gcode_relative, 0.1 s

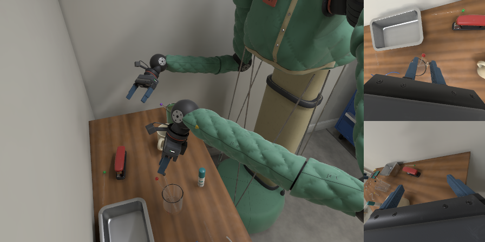R 583 -329 110, 82 37 -43, 22 -91 -35, 110. L 697 100 157, 43 0 -90, -57 -78 -27, 31. Camera 936 561 852, -41 -60 -69, -83 56 1

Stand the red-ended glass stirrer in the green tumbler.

T2 G91 G1 X0.2 Y-0.3 Z-0.3
